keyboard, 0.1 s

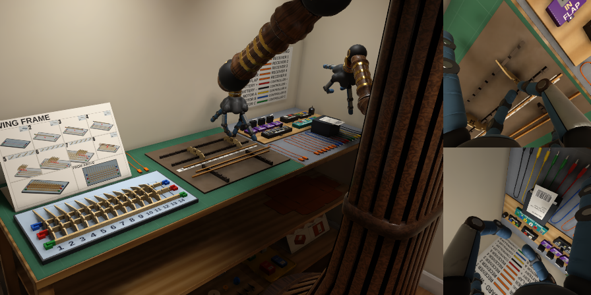R 610 476 1874, -1 77 64, -94 22 -27, 37, tips 0 -29 163, 146 0 157, 0 28 163, -146 0 158. L 85 651 1671, 0 100 0, 75 0 66, 10, tips 0 15 179, 146 0 157, 0 -15 179, -145 0 158. Base. Camera 1483, 2 40 92, 100 -5 0

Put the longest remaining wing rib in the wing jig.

L> f5 x1
